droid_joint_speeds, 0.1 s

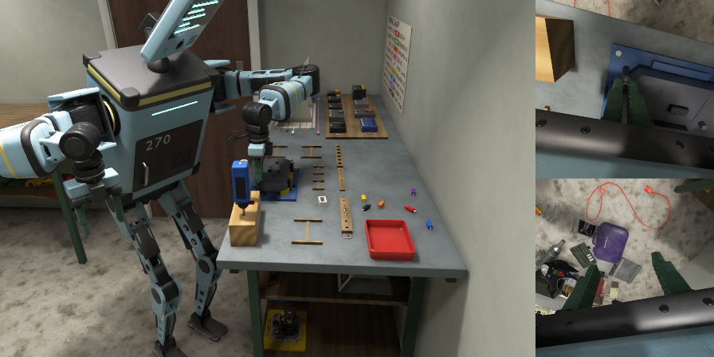R joints 126 84 -91 131 -83 96 -123, 352 -376 144, 1 0 -100, 17 99 0, 70. L joints 120 40 -99 127 -90 82 -57, 380 134 77, 0 -2 -100, -59 81 -1, 8. Torso joints 420. Base. Camera 1211 -695 650, -62 65 -44, 74 68 -4

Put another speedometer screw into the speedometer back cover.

[0.00, 0.00, 0.00, 0.00, 0.00, 0.00, 0.00, 0.36, -0.04, 0.00, -0.03, 0.00, -0.05, -0.02, 0.00, 1.00, 0.000, 0.000, 0.000, 0.00]
